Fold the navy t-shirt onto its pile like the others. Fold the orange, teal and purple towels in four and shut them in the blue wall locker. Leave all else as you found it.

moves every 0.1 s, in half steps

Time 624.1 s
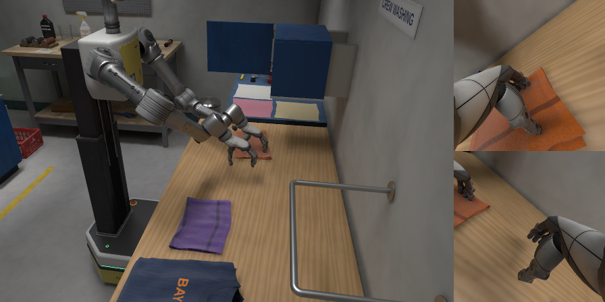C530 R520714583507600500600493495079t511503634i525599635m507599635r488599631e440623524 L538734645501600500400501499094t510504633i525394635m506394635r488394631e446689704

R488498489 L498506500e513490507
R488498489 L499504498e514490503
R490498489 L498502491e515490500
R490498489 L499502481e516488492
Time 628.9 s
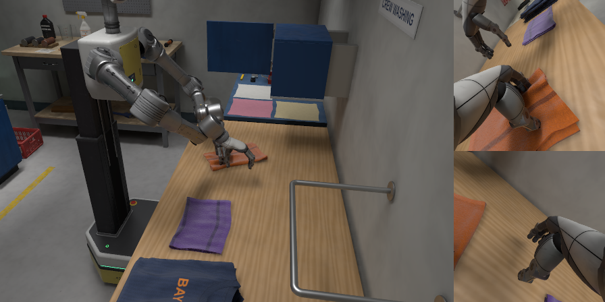C530 R517714579507600500600493495079t511503634i525599635m507599635r488599631e436622521 L493735626501600498470502595076t511495634i525402636m506403635r489408631e454681732

L474504529502528500500
L474502529501526502500
L474502531500526502500
L473502532500526502500
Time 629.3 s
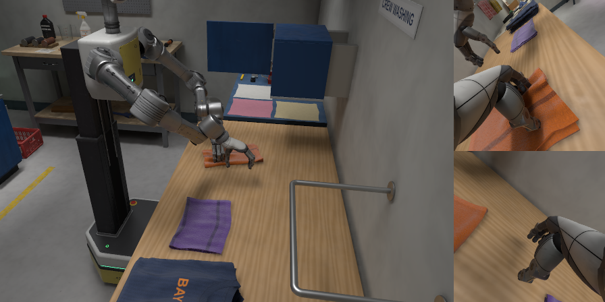C530 R517714579507600500600493495079t511503634i525599635m507599635r488599631e436622521 L488735632501600499489501599076t511495634i525402635m506403635r489408631e457675739

L475504533500526502500
L476504531500526502500
L476502529502522500500
L479502528502520500500
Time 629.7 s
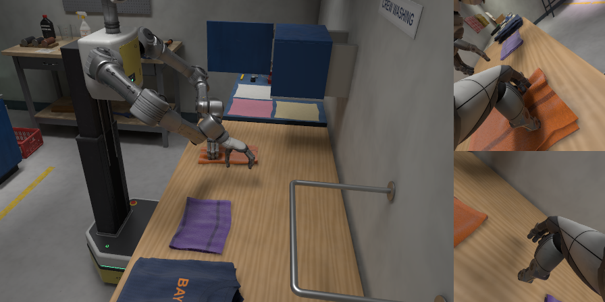C530 R517714579507600500600493495079t511503634i525599635m507599635r488599631e436622521 L484735638501600499507501600076t511495634i525402635m506403635r489408631e460669745

L482502522500516502500
L488504516500510502500
L492504508
hold
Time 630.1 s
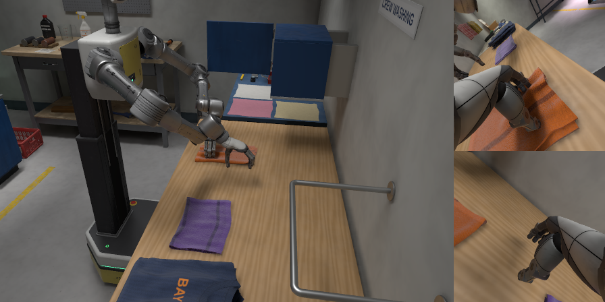C530 R517714579507600500600493495079t511503634i525599635m507599635r488599631e436622521 L481735641500600498514502599077t511495634i525402635m506403635r489408631e461667747

hold
hold
Le493512494
L496502501e468542490
Le445568482
